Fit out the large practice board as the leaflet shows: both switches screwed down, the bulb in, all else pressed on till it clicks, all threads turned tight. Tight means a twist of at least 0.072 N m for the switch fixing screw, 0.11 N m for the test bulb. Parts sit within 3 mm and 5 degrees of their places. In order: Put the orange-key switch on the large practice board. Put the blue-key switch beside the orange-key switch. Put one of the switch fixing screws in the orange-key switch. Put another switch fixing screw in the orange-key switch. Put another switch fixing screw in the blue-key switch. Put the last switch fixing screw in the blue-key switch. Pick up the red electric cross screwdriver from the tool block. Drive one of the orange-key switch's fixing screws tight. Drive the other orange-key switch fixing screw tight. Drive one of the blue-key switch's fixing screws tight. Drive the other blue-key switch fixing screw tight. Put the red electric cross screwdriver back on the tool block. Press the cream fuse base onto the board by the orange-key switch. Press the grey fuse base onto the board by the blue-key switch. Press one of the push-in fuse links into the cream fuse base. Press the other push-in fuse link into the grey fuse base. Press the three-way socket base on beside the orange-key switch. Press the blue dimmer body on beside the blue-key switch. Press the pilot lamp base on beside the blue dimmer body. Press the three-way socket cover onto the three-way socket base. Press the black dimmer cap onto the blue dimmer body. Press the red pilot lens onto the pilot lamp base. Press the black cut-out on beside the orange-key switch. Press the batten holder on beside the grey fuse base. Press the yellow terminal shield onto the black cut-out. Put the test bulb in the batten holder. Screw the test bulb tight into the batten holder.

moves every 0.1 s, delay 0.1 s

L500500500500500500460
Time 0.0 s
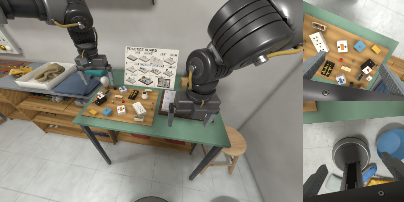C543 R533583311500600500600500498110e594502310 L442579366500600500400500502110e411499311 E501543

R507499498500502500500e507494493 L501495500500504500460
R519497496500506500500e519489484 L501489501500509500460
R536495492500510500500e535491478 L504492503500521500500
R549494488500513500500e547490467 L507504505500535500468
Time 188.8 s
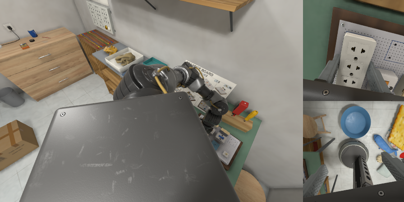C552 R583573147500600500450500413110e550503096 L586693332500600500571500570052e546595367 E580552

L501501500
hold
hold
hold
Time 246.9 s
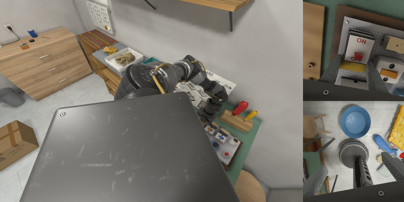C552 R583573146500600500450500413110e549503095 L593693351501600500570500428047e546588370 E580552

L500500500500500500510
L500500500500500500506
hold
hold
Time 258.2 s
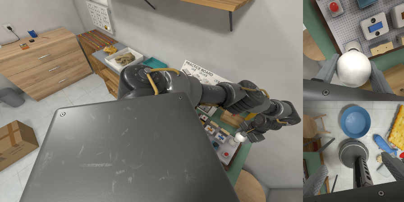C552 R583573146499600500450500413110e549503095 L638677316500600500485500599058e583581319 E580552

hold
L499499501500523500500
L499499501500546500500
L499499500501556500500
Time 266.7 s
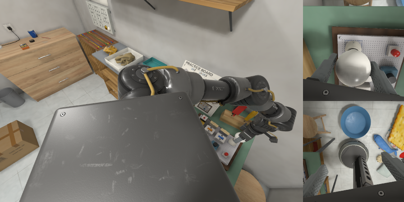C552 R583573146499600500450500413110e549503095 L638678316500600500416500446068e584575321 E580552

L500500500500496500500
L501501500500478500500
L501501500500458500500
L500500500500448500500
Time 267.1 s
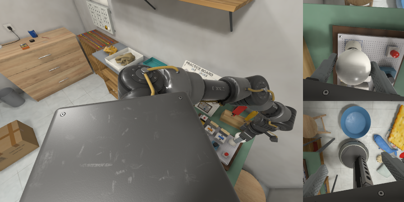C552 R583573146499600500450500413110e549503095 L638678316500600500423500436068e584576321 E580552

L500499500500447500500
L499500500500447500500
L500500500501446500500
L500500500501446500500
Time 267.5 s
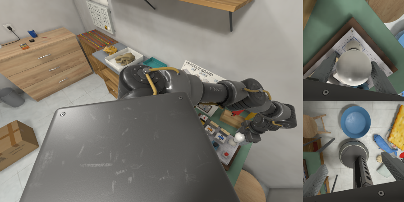C552 R583573146499600500450500413110e549503095 L638678316500600499488499401068e584580320 E580552

L500500500500447500500
L500500500500447500500
L499500500500447500500
L500499500500447500500
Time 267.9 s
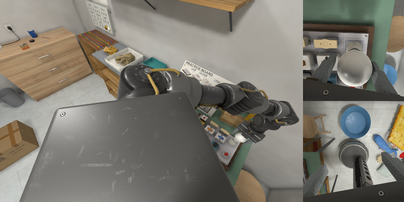C552 R583573146499600500450500413110e549503095 L638678316500600500562500422068e583583318 E580552

L500500501500446500500
L500500499500447500500
L499500500500447500500
L499500501500446500500
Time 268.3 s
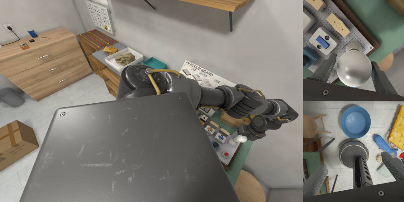C552 R583573146499600500450500413110e549503095 L638678316500600500599500487068e583584317 E580552

L500500501500446500500
L500500500500447500500
L500500500500447500500
L500500500500446500500
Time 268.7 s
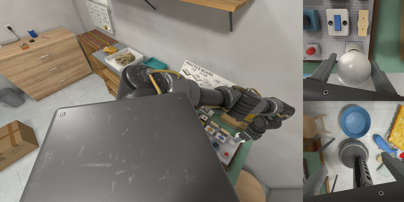C552 R583573146499600500450500413110e549503095 L638678316500600500579500561068e582585317 E580552

L500500500500447500500
L499500500500447500500
L500500500500450500500
L500500500500468500500
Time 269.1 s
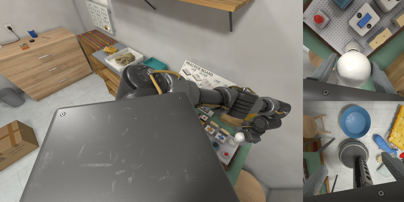C552 R583573146499600500450500413110e549503095 L638678316500600500514500599068e581587318 E580552

L500500500500487500500
hold
L500499500499500500488
hold
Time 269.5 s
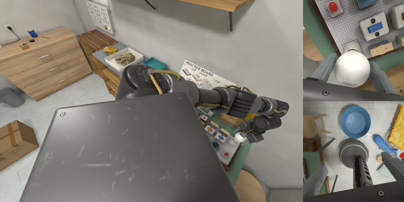C552 R583573146499600500450500413110e549503095 L638678316500600501484499599068e581587318 E580552

L500500500500501500500
hold
hold
hold
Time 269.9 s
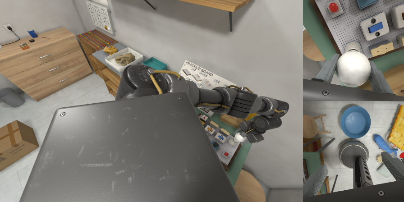C552 R583573146499600500450500413110e549503095 L638678316500600500485500599057e581587318 E580552

hold
L500500501500521500500
L500500501500542500500
L500500500501552500500
L500500500501552500500
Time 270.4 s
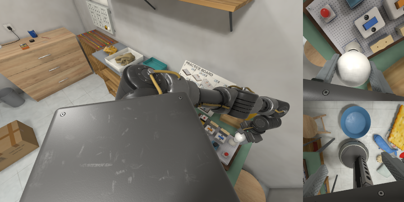C552 R583573146499600500450500413110e549503095 L638678316500600500514500599057e582586317 E580552

L500500500500552500500
L500500500500552500500
L499500500500552500500
L499500500500552500500
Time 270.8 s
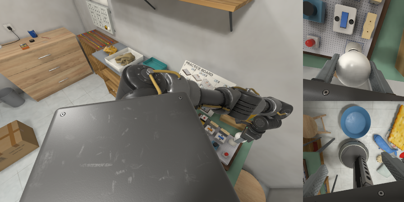C552 R583573146499600500450500413110e549503095 L638678316500600500578500562057e582585316 E580552

L499500500500553500500
L499500499500552500500
L499500499500553500500
L499500499500553500500e500495506
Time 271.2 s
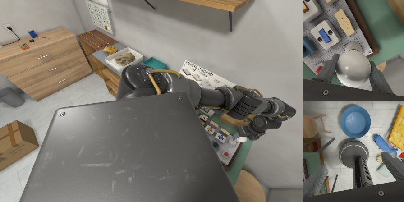C552 R583573146499600500450500413110e549503095 L638678316500600500600500491058e582585316 E580552

L498500499500552500500
L498500500500552500500
L499500500500551500500
L499500501500552500500
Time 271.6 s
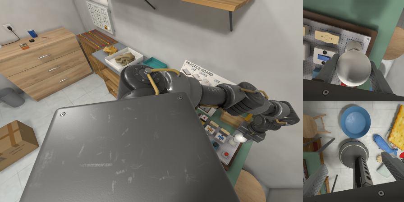C552 R583573146499600500450500413110e549503095 L638678316500600500565500424057e583582318 E580552

L499500501500552500500
L499500501500552500500
L500500500500552500500
L500500500500551500500
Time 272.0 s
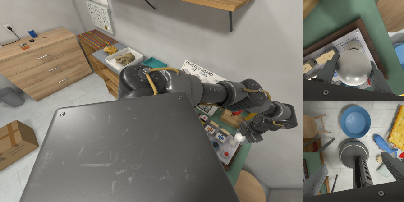C552 R583573146499600500450500413110e549503095 L638678316500600500495500400057e583580320 E580552

L500500500500548500500
L500500500500544500500
L500500500500542500500
L500500499499543500500e499497501
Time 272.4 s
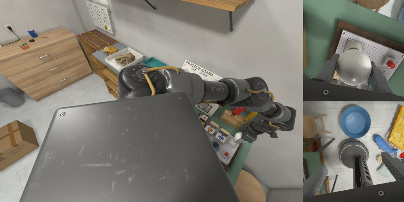C552 R583573146499600500450500413110e549503095 L638678316500600500433500426058e584576320 E580552

L500500499499543500500
L500500498500539499497e500500502
L499500498500525500500
L499500498500511500500
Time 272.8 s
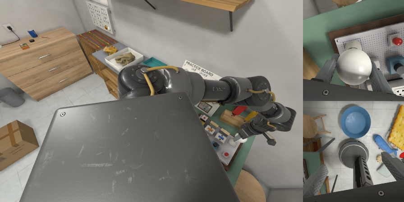C552 R583573146499600500450500413110e549503095 L638678316500600500403500476059e585575320 E580552

hold
L499500498500501500496
hold
hold
L500499500500500500500
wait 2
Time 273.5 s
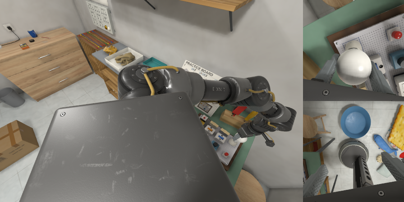C552 R583573146499600500450500413110e549503095 L638678317500600500401500485058e585575320 E580552

hold
L500499499500500500512
hold
hold
hold
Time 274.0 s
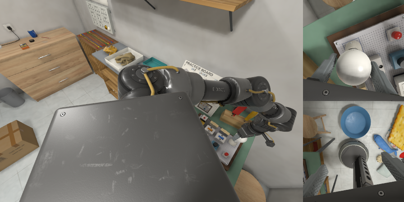C552 R583573146499600500450500413110e549503095 L638678316500600500401500485070e585575320 E580552

L499496500
L499485500
L498473499499500500500
L495461498
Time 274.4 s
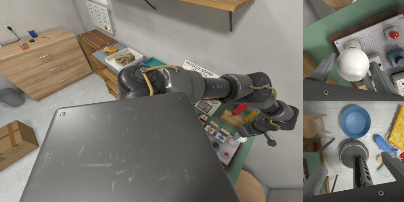C552 R583573146499600500450500413110e549503095 L638674316500600500401500485070e585573322 E580552

L489456495
L481456490
L477464487
L481474489
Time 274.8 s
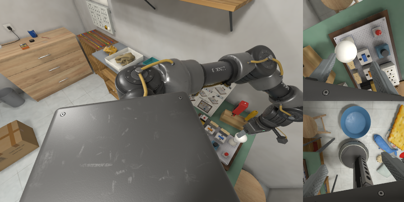C552 R583573146499600500450500413110e549503095 L632657313500600500401500485070e583558334 E580552

L488484493
L495494497
hold
hold
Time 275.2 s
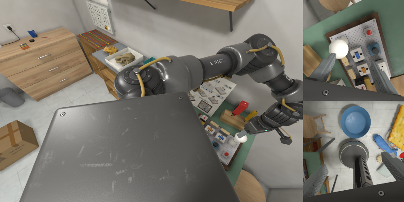C552 R583573146499600500450500413110e549503095 L628651311500600500401500485070e582552338 E580552

hold
hold
hold
hold
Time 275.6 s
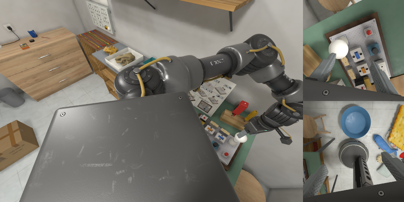C552 R583573146499600500450500413110e549503095 L628651311500600499401500485070e582552338 E580552

hold
hold
hold
hold
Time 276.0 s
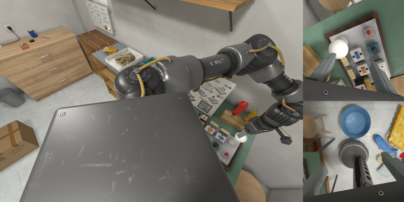C552 R583573146499600500450500413110e549503095 L628651311500600499401500485070e582552338 E580552

done
